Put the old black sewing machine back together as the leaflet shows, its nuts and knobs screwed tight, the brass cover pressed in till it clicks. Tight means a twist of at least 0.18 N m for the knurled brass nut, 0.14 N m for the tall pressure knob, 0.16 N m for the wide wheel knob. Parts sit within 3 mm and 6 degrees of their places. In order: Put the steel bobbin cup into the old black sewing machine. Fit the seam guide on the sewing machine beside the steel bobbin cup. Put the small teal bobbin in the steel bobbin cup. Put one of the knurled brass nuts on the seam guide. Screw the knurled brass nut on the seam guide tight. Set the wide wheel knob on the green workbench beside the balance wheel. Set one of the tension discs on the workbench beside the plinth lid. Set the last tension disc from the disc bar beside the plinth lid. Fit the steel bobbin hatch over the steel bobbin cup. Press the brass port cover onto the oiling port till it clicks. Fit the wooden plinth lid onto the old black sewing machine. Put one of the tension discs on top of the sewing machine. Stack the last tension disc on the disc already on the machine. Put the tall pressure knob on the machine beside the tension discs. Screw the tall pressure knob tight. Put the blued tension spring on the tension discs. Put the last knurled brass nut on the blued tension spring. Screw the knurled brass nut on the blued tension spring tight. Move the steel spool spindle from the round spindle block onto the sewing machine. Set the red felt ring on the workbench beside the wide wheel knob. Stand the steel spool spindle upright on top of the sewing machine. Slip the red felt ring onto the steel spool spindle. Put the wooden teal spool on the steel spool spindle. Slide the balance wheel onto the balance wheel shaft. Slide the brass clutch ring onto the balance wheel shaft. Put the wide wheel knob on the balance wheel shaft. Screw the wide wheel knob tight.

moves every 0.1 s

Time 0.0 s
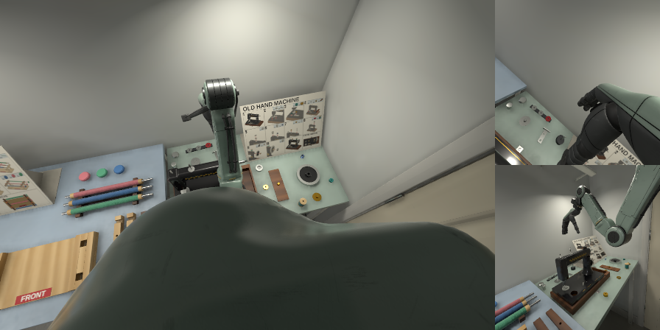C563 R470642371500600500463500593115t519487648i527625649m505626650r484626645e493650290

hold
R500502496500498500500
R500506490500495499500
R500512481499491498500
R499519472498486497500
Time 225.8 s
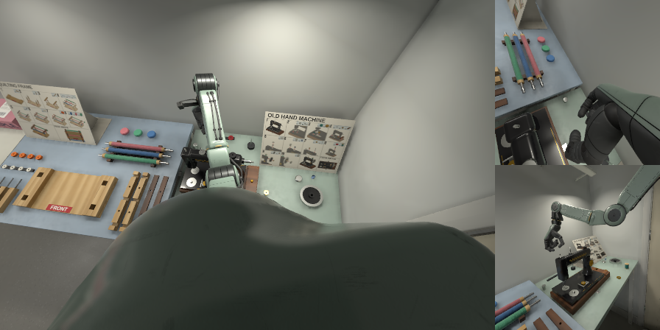C563 R452679388505591459458539582017t522531629i523582631m508552590r487548580e487638309

B500500548
B500500539
B500500526
R502500500 B501500511
B508500501
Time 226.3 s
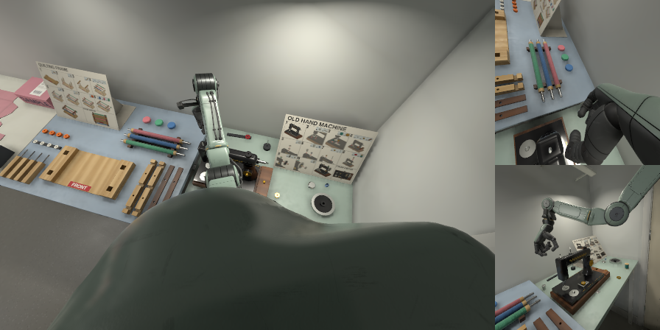C563 R453679389506591459458539582017t522531629i523582631m508552590r487548580e485638308

R502500501 B520500499
B534500499
B542500500
B543500500
B536500500
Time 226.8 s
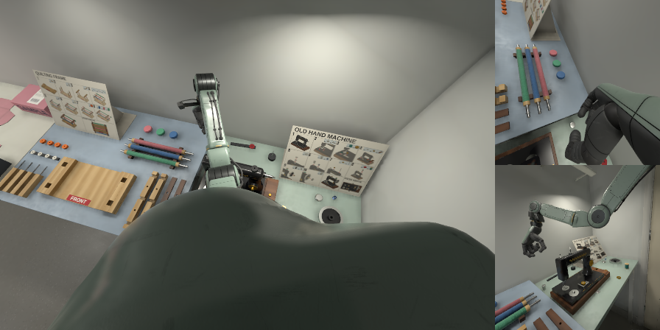C563 R453679388505591459458539582017t522531629i523582631m508552590r487548580e486638307

B524500500
hold
hold
hold
hold
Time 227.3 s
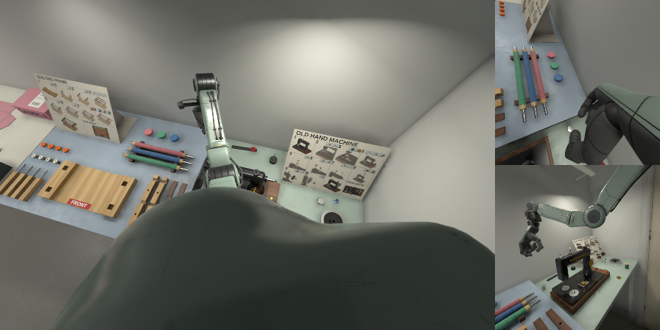C563 R452678389505591460458539582017t522531629i523582631m508552590r487548580e484638310

hold
hold
hold
hold
R502503498501503498500i500499500
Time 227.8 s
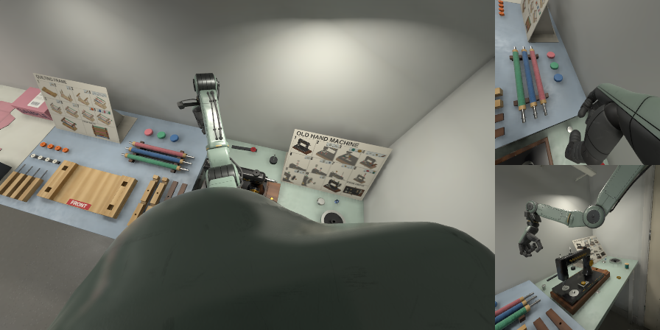C563 R453679389505591460459539582017t522531629i523582631m508552590r487548580e485638309

R503509500502508496500t500503499i500497499m500500499r500500499
R504516500504514494500t500501500i500498500m500501500r500501500
R506522499505519492500t500502499i500498499m500500499r500500499
R508527498507523491500t500500501i500501500m500500501r500500501
R509530499509525491500t500499500i500501500
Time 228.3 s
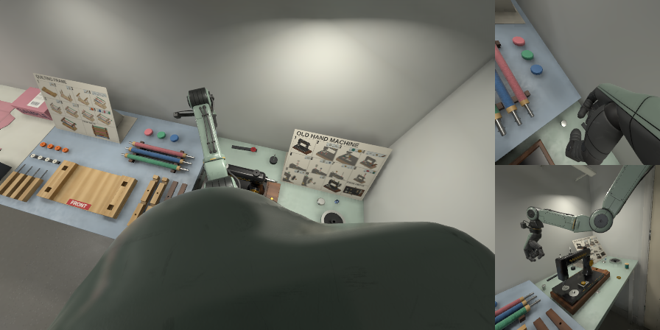C563 R456690389505594466494534594014t522533629i523580630m508552589r487548580e484643301

R508533500510526491500t500499500
R508534501510527491500
R508535501511527491500
R508536502512526492500
R506537502513525494500
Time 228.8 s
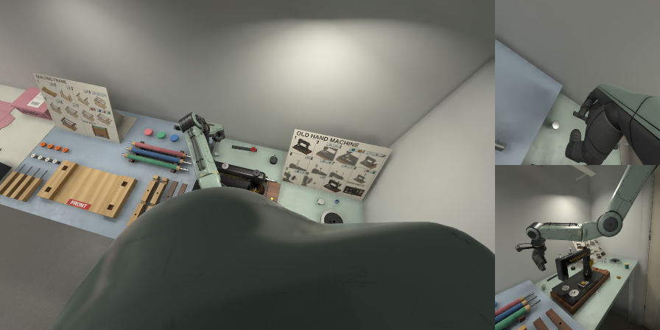C563 R461710390506598483545513588015t522532628i523581630m508553590r487549580e481648292

R505536503513524496500
R502535504512524500500
R499534504511523503500
R498530503508517503500
R498524501504510503500
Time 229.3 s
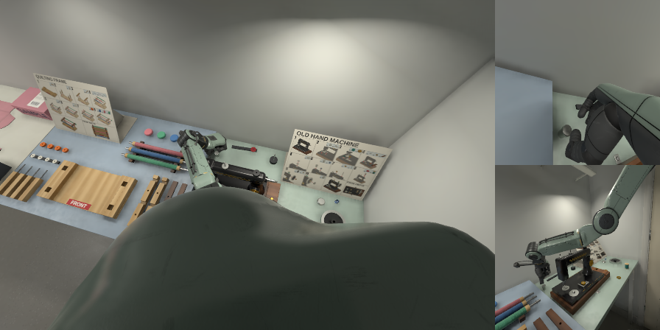C563 R461728393501600499576500565015t522532628i523581630m508553590r487549580e476645295

R499516500
R500509500
R500504500
hold
hold
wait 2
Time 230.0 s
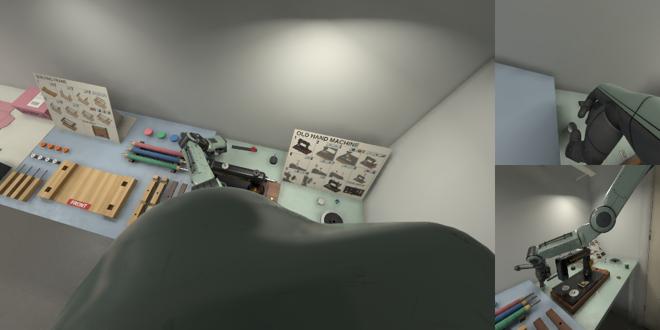C563 R460732393500600500577500564015t522532628i523581630m508553590r487549580e474643298

R499505501
R499510502
R499510501
R500508500
hold
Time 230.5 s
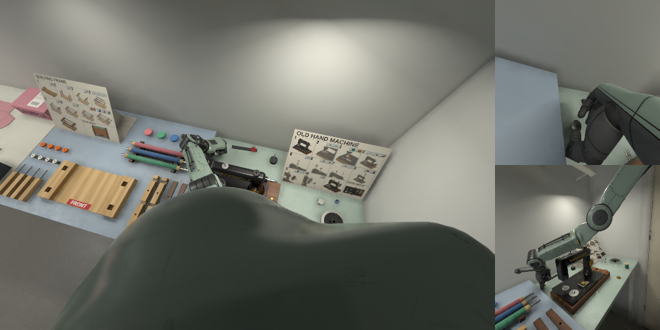C563 R460736393500600500577500564015t522532628i523581630m508553590r487549580e473640301

R500500500
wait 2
Rt500501500i500498500
Rt500505500i500495500
hold
Ri501495500
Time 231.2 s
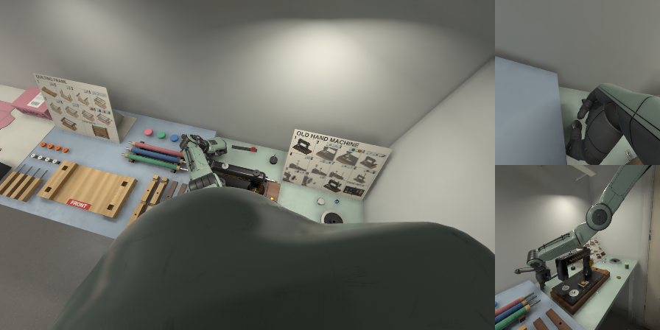C563 R460736393500600500577500564010t522536629i523577630m508553590r487549580e473640301

Ri501495500
Rt500501500i501495500
Rt500499499i500499499m500500499r500500499
Rt500502498i500497498m500500497r500500497
Rt501506497i501495497m500499496r500500496
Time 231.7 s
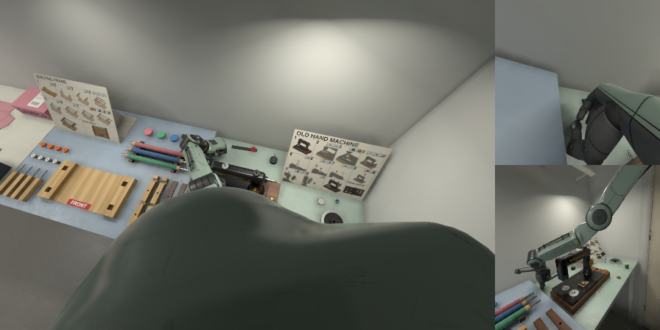C563 R460736393500600500577500564008t522535628i524573630m508553589r487549579e473640301

Rm500500496r500500496
R500499500t501507497i501492497m500500496r500500497
R500493500m500500496r500500497
R500485500m500500496r500500497
R499478497497494499500m500500496r500501497
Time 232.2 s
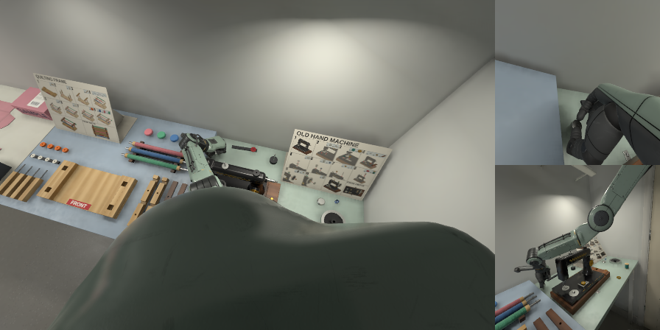C563 R460733393500600500577500564008t522536629i524574631m508552582r487549573e474642299

R499473495494488499500m500500496r500501497
R498470494492486500500
R495468493491482500500m500501497r500501497
R491466491490478501500
R488464490488476502500
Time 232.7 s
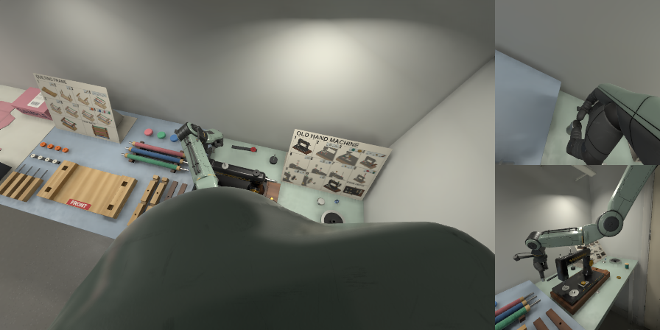C563 R458716389503599486553511584008t523536629i524574631m508553577r487550569e479648291

R486462490488473502500m500501499r500501499
R484462491488471503500
R483462491488470503500
R482462492489470504500
R481464493490470505500
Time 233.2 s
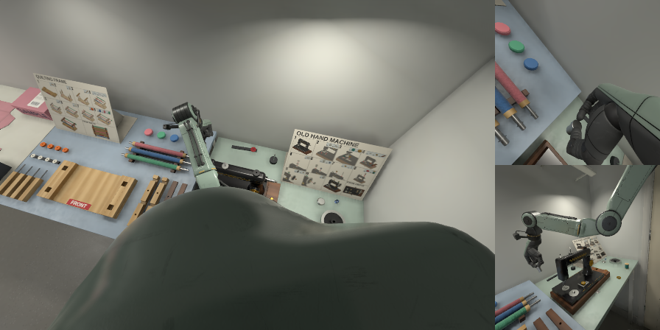C563 R449694383511594469502531595009t523536629i524574631m508554576r487551568e479646294

R480465493490469506500
R480465494491469506500
R480465494492469507500
R479466495492469508500
R478467495492470508500
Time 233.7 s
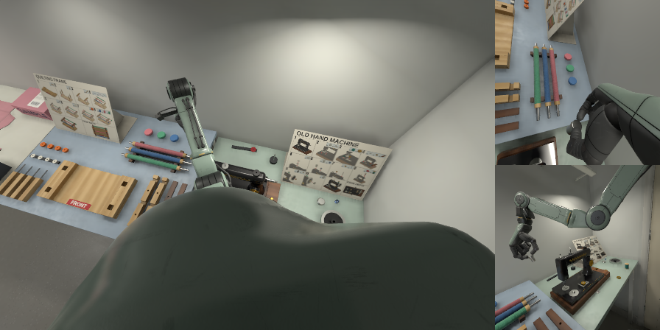C563 R439675379521591465445541573009t523536629i524574631m508554576r487551568e476639304

R477469495492471508500
R479473496493474508500
R483478497494479507500
R488485498496486505500
R493491499498492503500
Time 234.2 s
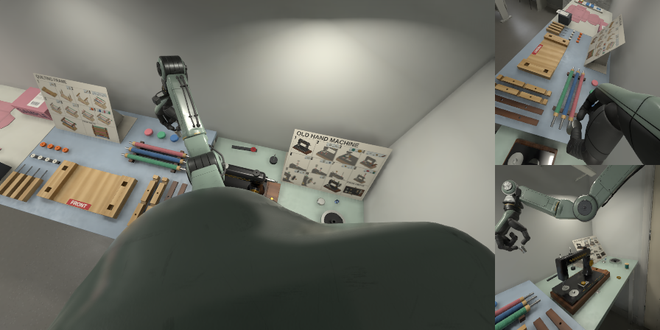C563 R429662376526590466415538537009t523536629i524574631m508554576r487551568e472629314

R496495499499496502500
R498498499499499501500
hold
hold
hold
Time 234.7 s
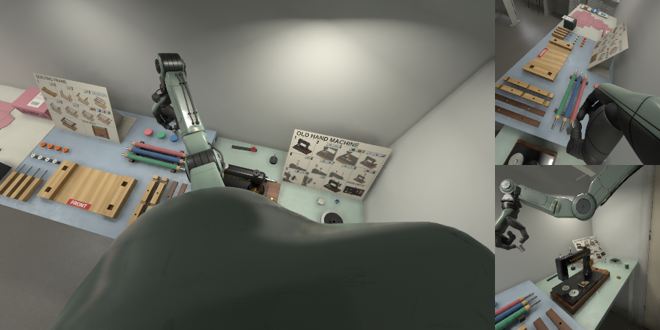C563 R428661376525590465413537533009t523536629i524574631m508554576r487551568e472628315

B500500493
B500500479
R502500501 B500500464
B500500454
B500500451
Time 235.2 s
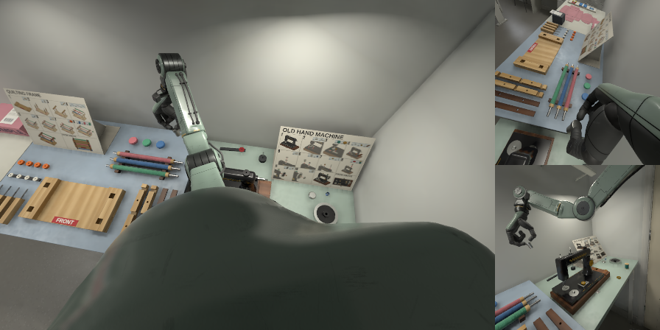C563 R428661376526590466413537533009t523536629i524574631m508554576r487551568e472628315

B500500453
B500500462
B500500475
B499500491
R498500499 B492500500
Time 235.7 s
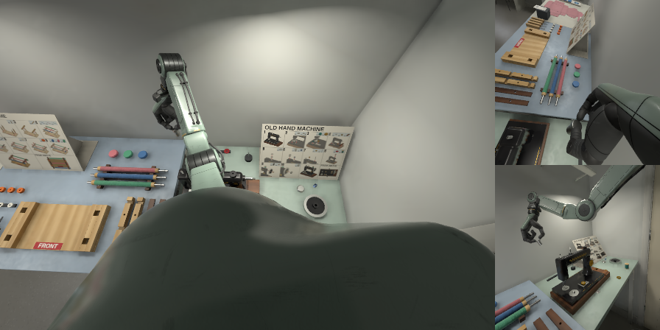C563 R428661376525590465413537533009t523536629i524574631m508554576r487551568e472628315

B480500502
B467500501
B458500501
B451500501
B447500500
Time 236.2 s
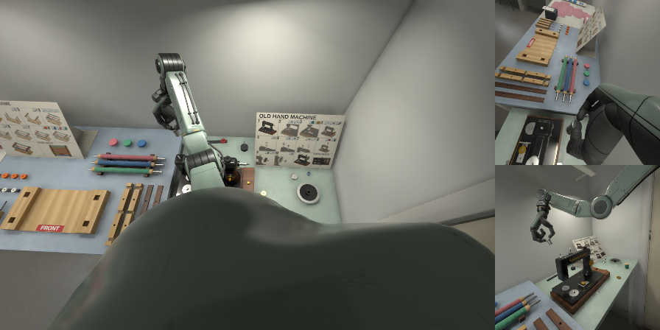C563 R428661376525590465413537533009t523536629i524574631m508554576r487551568e470628318

B448500500
B454500500
B461500501
B471500500
B484500500
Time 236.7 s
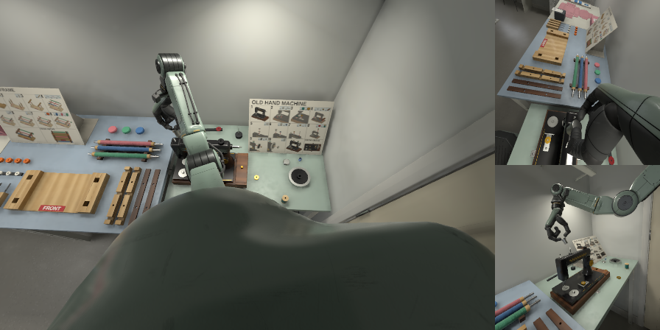C563 R428660377525591466413537534009t523536629i524574631m508554576r487551568e471628317

hold
hold
hold
Rt500507498i502491496
hold
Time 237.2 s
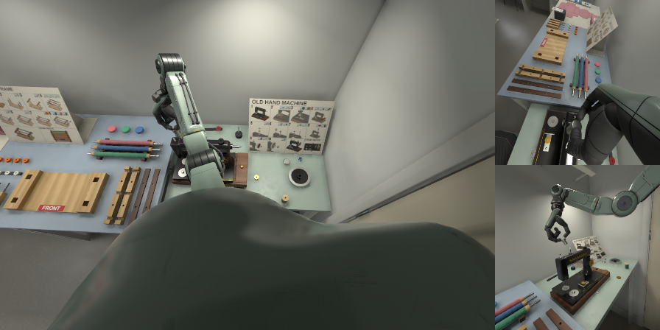C563 R428661376525590465413537533009t522536629i524573631m508554576r487551568e472628315

hold
hold
hold
hold
hold
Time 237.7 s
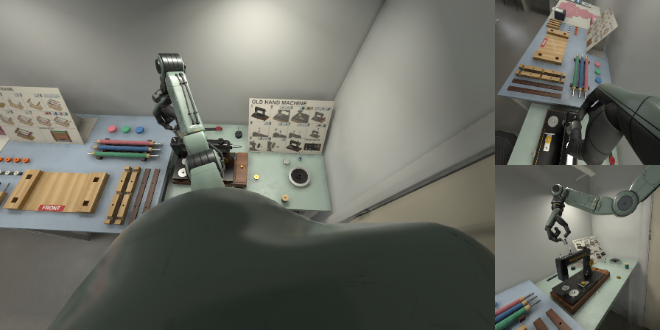C563 R428661376525590465413537533009t522535630i524572631m508554576r487551568e472628315

R499499499502496502500
R498499500503490504500
R496500500505484506500
R494500501507478509500
R492500501508474512500
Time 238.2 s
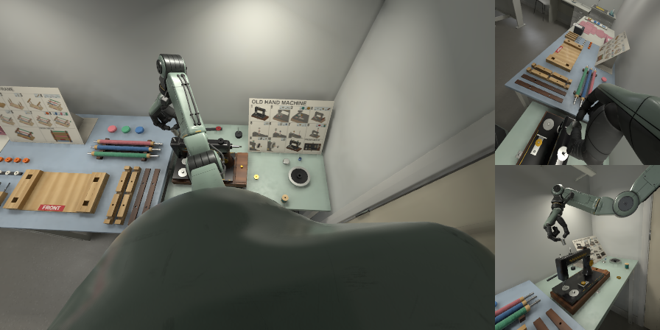C563 R426661377523595479405526514009t522535630i524572631m508554576r487551568e472628314

R491501500509472513500
R490503500509473514500
R490507500508475515500t502509496i501493496
R494514500504480512500
R498519501501486507500
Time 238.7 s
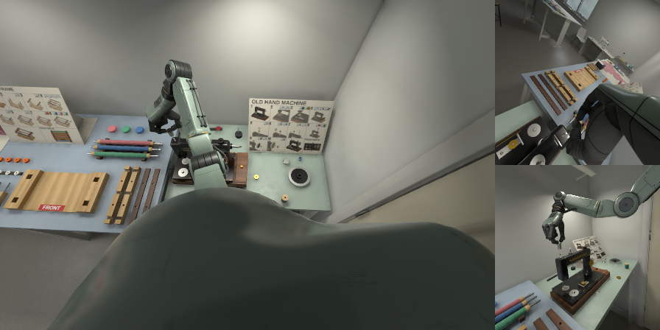C563 R420666378502600500406502467009t523535630i524572631m508554576r487551568e474629315

R499516501500493504500
R499510500
R500505499
hold
hold
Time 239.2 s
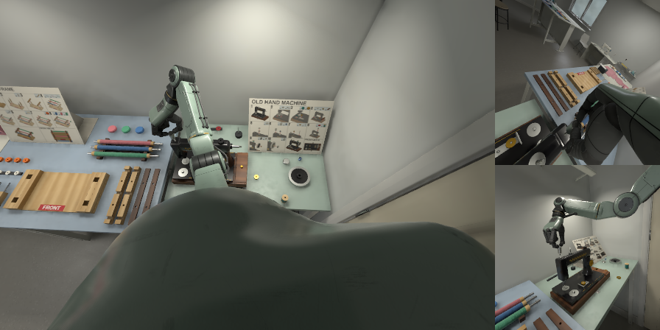C563 R420670378500600500407499463009t523535630i524572631m508554576r487551568e475629315

hold
hold
R500500501500500498500
R499502501500500496500
R498504501500500496500
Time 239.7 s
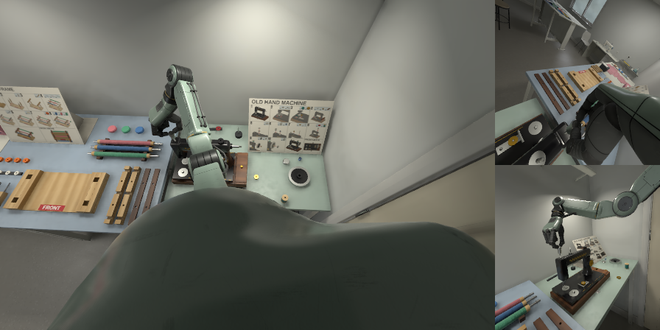C563 R420671378503600500407503463009t523535630i524572631m508554576r487551568e474628315

R498505501500500497500
R499505502500500498500
R500505501
R500505500
R500505500
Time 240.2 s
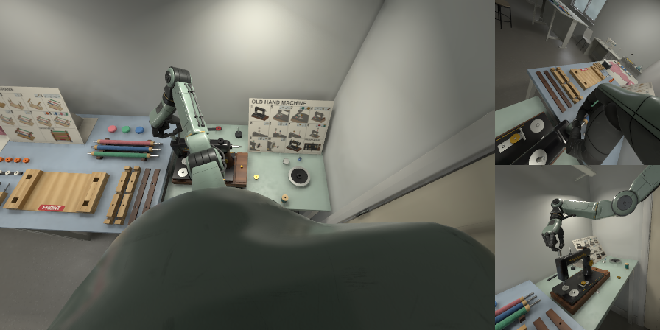C563 R419674379506600500407505463009t523535630i524572631m508554576r487551568e473627316

R500505500
R500505500
R500506500
R500506500
R500504500
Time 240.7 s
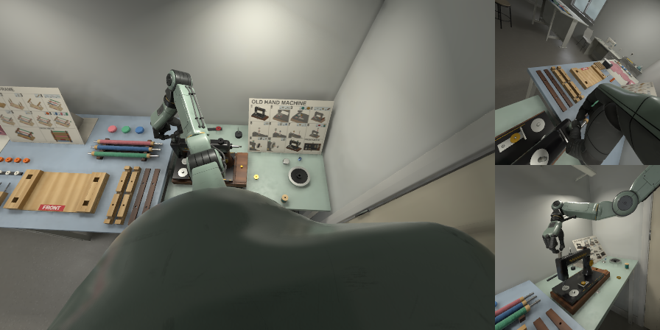C563 R419676379506600500407505463009t523535629i524573630m508554576r487551568e472628316

R500500500
hold
hold
Rt500508496i501494497
hold
hold
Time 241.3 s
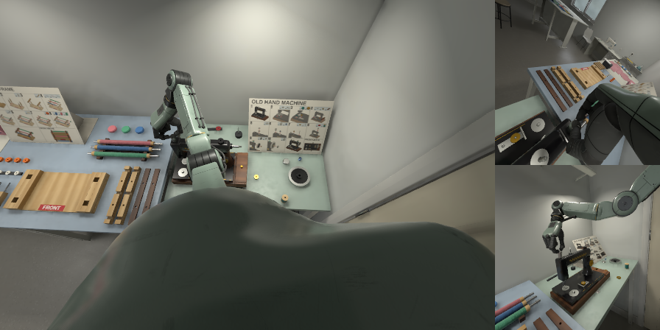C563 R419676379506600500407505463009t523535629i524573630m508554576r487551568e473628316

R501500499501506503500
R502501498501513506500
R501501499501525505500
R500501499500536502500
R500501499500540500500
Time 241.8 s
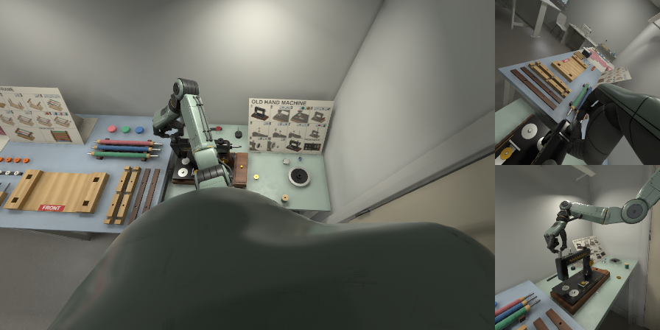C563 R420676379500600500400500499008t522536629i524573631m508554576r487551568e478639305

R500501499500539500500
R499501499500539500500
R499501499500538500500
R499501499500537500500
R499501499501537500500
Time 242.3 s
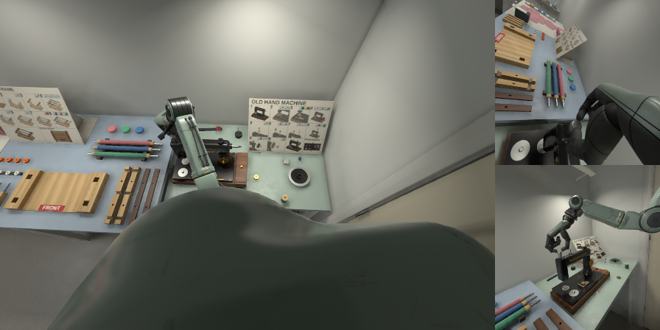C563 R420676379500600499425500566008t522536629i524573631m508554576r487551568e479649289

R499501499501536500500
R499501499500535500500
R498501499500535500500
R498501499500535499500
R498501499500536499500
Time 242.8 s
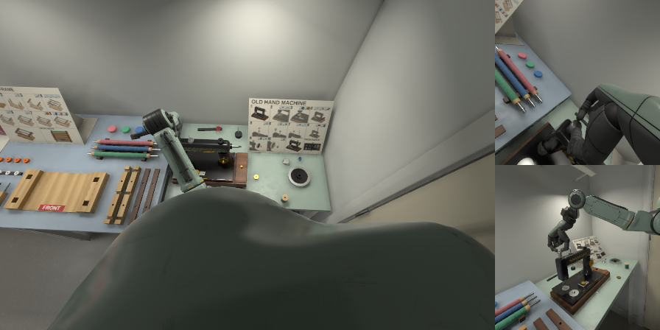C563 R420676379499600500476500597008t521536629i524573631m508554576r487551568e474650283

R498501500500537499500
R498501500500537499500
R498501500500538500500
R498501500500540500500
R498501500500540499500
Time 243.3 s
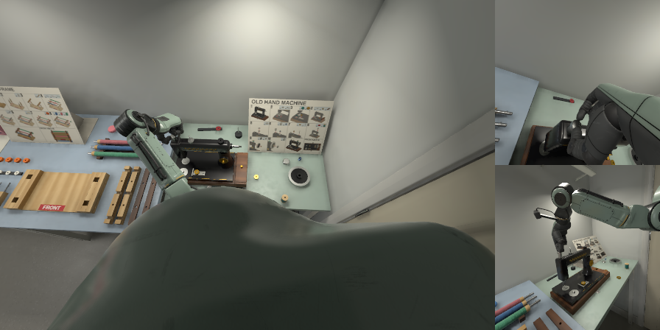C563 R421676379499600500552500585008t521536629i524573631m508554576r487551568e462644288

R498501500500540499500
R498501501499540499500
R498501501499530499500
R499501501500514499500
R499501501500504500500
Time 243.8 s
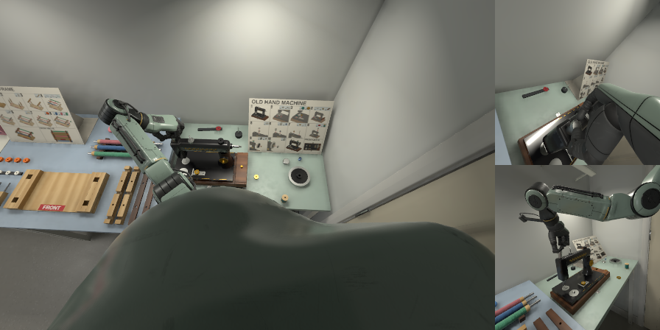C563 R421676378500600501590500543008t521536629i524574631m508554576r487551568e452632298

hold
Rt504508497
R500500501
hold
hold
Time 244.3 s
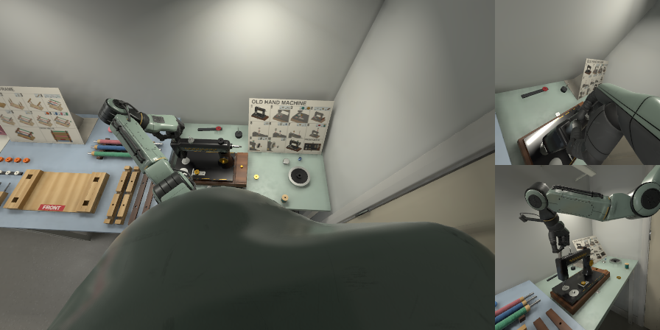C563 R421676378500600501591500542008t522536629i524574631m508554576r487551568e452632298

hold
R499501502500499500500t501505498i500496498
R498501502500498500500t500501500i500499500
R498501502500495500500t500499500i500501500
R499501502500490500500
R499501501499477500500t500498500i500501500
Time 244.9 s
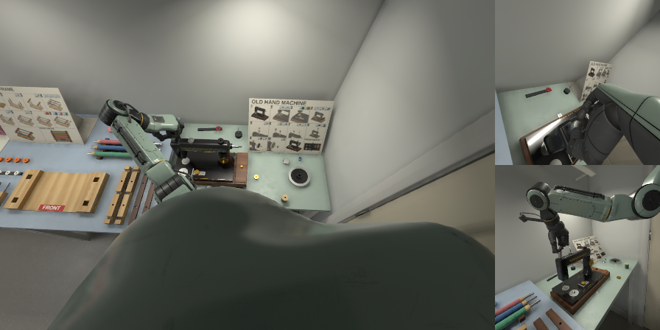C563 R420676379500600501588500548009t522536629i524574631m508554576r487551568e453634296

R500500500500465500500t500497500i500504500m500499503r500499503
R501499499501461500500i499505500m500499506r500498505
R501499499500460500500t500499500m500500507r500499506
R500500500500460500500i500501500m500500507r500499506
R499501501501462501500m500500506r500499506
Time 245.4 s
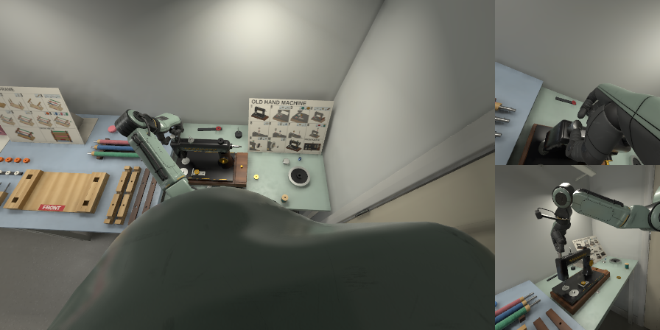C563 R420676379501600500532500595014t522533629i523580631m508553584r487549575e466647286

R499501501500463501500m500499505
R500500500500463501500m500499504r500499503
R500500500500464501500
R500500500500465501500r500500501
R499500500500465501500
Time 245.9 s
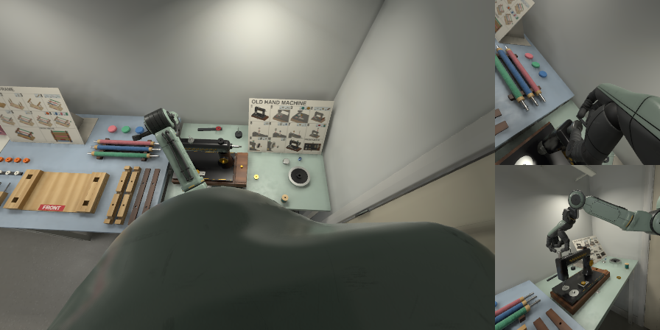C563 R420676379501600500463500593013t522533629i523579631m508552589r487548580e476651284

R499500500500465501500
R500500500500465501500
R500500500499464501500
R500500500499463500500
R500500500499463500500
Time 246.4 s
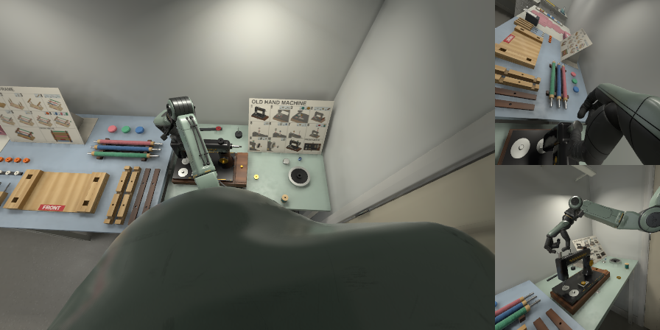C563 R420677379501600501412500548013t522533629i523579631m508552590r487548580e479647293

R500500500499462500500
R499499500499461500500
R500499500499460500500
R500500499499461500500
R500500499499464500500
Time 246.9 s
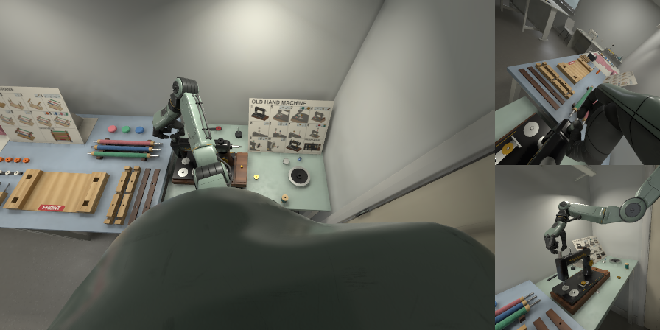C563 R420677378500600501402501483013t522533629i523579631m508552590r487548580e476634310

R500499499499466500500
R500498499499468500500
R500499499499474500500
R500500500500479500500
R501500500500481499500
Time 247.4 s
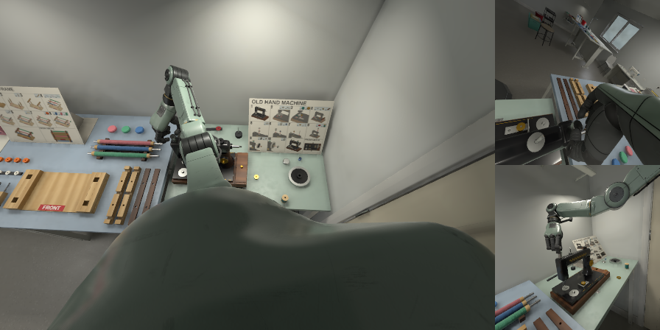C563 R420677378499600500430500428013t522533629i523579631m508552590r487548580e469617324

R500499500500481499500
R499499500500482500500
R500499500500487500500
hold
hold
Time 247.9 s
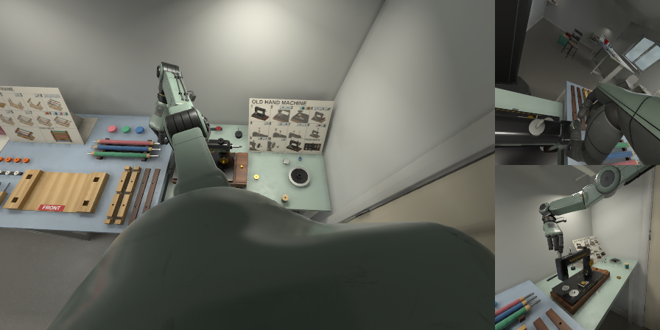C563 R420677378500600500452500412013t522533629i523579631m508552590r487548580e463603330

hold
R501500500501501500500t500502500i500497500
R501500500501502500500t500505500i500495500
R500500500500503500500i500495500
R500500499500504500500i501495500
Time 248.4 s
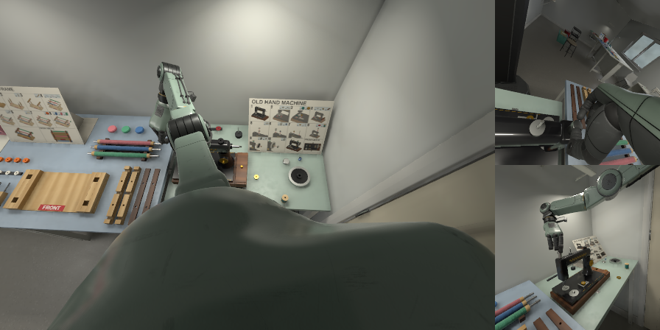C563 R420676378500600501449500414008t522536629i524575631m508552590r487548580e464606329

R500501499500506500500t500498500i501495500
R500501500500509500500t500499499i500498499
R500501500500516500500t501503498i500497498m500500498r500500498
R501501501500523500500t501507497i501495496m500499496r500500496
R501501500500525500500i501494496
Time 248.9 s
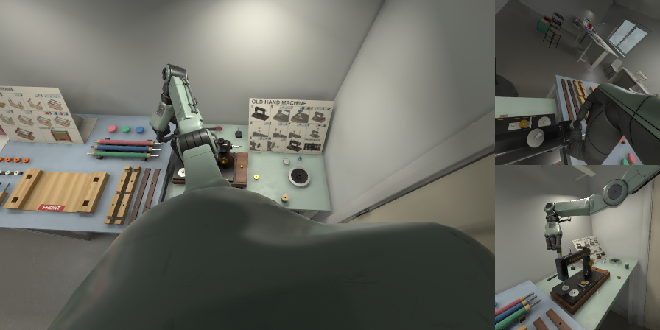C563 R420676378500600501433501426008t522535629i524573631m508552588r487548579e469617323

R501501500500526501500t501507497i501491496m500500496r500500496
R500500500500530501500m500500496r500500497
R500501500500535500500m500500496r500500497
R500501500500537500500m500500496r500501497
R501501500500539501500
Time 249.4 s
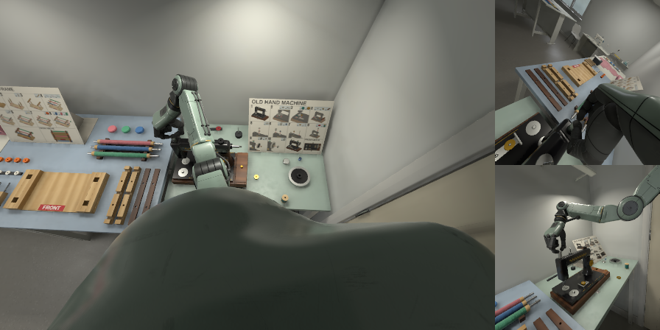C563 R420676378501600501402501482007t522536629i524574631m508552581r487549572e477635309

R501501500500540501500i502492496m500500496r500501497
R500501500500540500500
R500501499500539500500m500501498r500501497
R500501499501537500500
R500501499501536500500m500502499r500502498
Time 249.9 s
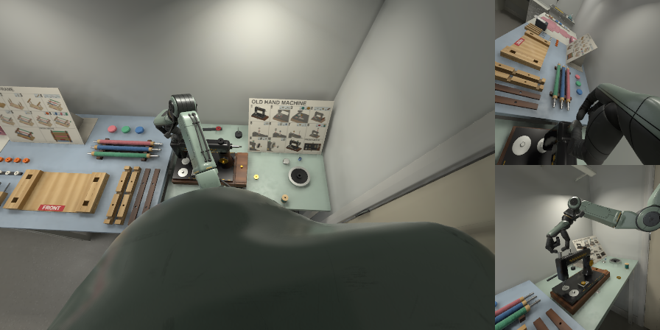C563 R420676379500600500415500553008t522536629i525574631m508552577r487550568e480647292

R500501499501536500500
R500501499500536500500
R500501500500536500500
R500501500501536500500
R500501499501535499500
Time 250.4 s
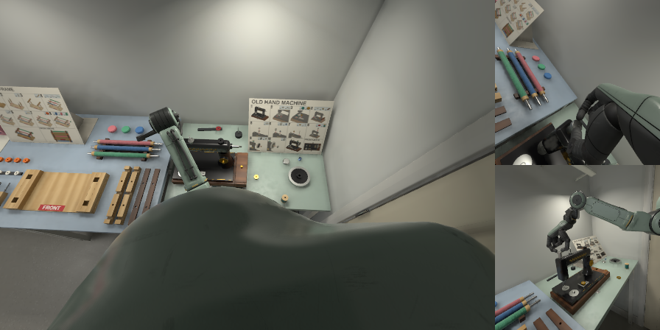C563 R420676379499600500461500592008t522536629i525574631m508554576r487552567e476651283

R500501499500535499500
R500501500500536499500
R500501500500537499500
R499501500500538500500
R499501500500540500500
